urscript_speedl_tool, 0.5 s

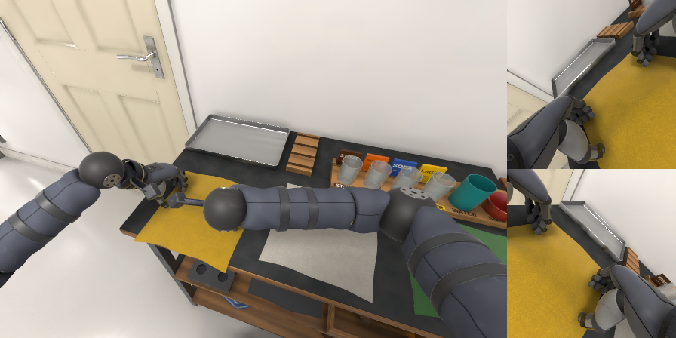R -41 505 323, 1 100 2, 17 -3 99, 50, tips 15 14 125, 21 79 125, 4 79 125, -13 80 122, -28 82 110. L -223 505 389, 2 100 2, -49 3 -87, 50, tips 15 -14 125, 21 -79 126, 4 -79 125, -12 -79 122, -27 -82 109. Base. Head 7 46. Camera 522, 0 72 70, 100 0 0

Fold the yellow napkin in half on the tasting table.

speedl(in_tool([0.000, 0.000, 0.010, 0.00, 0.00, 0.00]), a=5) # right
rq_move(121) # right
set_thumb([0.000, 0.000, 0.000]) # right
set_index([0.000, 0.000, 0.000]) # right
set_middle([0.000, 0.000, 0.000]) # right
set_ring([0.000, 0.000, 0.000]) # right
set_little([0.000, 0.000, 0.000]) # right
speedl(in_tool([0.000, 0.000, 0.009, 0.00, 0.00, 0.00]), a=5) # left
rq_move(121) # left
set_thumb([-0.001, -0.002, 0.000]) # left
set_index([0.000, 0.000, 0.000]) # left
set_middle([0.000, 0.000, 0.000]) # left
set_ring([0.000, 0.000, 0.000]) # left
set_little([0.000, 0.000, 0.000]) # left
set_base([0.000, 0.000, 0.000])
set_head([0.00, 0.00])
